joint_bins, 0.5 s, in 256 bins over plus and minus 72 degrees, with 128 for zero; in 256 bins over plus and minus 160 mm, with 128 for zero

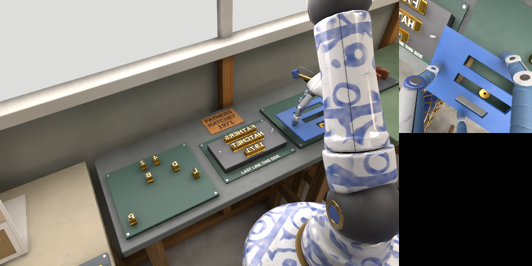R joints 39 39 -36 101 36 64 22, 279 -373 54, 11 24 -97, -40 -88 -26, 125, tips 0 -54 152, 73 30 146, -74 30 146. Torso joints 528. Base. Camera 89 346 665, 49 -53 -69, -78 -63 -6

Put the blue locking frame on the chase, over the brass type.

108 117 129 145 128 117 142 198 128 128 128 128 128 128 128 128 128 128 128 128 128
